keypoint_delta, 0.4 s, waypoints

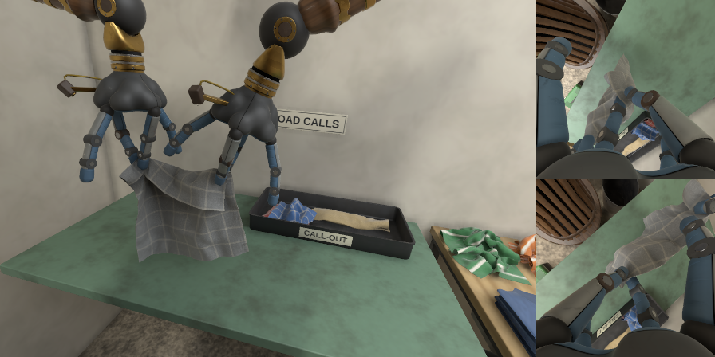R -82 195 509, -37 93 6, 12 -2 99, 0, tips 0 -7 182, 115 0 177, 0 13 183, -116 0 177. L -271 189 560, 0 100 0, -91 0 42, 0, tips 0 11 182, 115 0 177, 1 -8 183, -115 0 177. Base. Camera 485, 2 36 93, 100 -6 0

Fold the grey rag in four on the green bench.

R511511505514504498515505498t500515492i500500500m500475486r500500500 L517532502500501502501501503t500482490i501500500m499524487r499500500 B500500500
